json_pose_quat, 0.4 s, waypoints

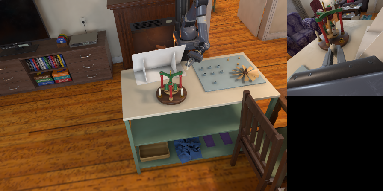R 584 -140 131, 59 -75 -30, -77 -64 7, 13. Base. Camera 1956 -533 1112, -75 1 -67, 11 99 -11
{"arm": {"position": [0.584, -0.140, 0.131], "rotation": [0.277, 0.740, -0.324, 0.520], "gripper": 0.013}, "base": [0.000, 0.000, 0.000]}

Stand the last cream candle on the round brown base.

{"arm": {"position": [0.645, -0.259, 0.124], "rotation": [0.346, 0.659, -0.509, 0.432], "gripper": 0.008}}
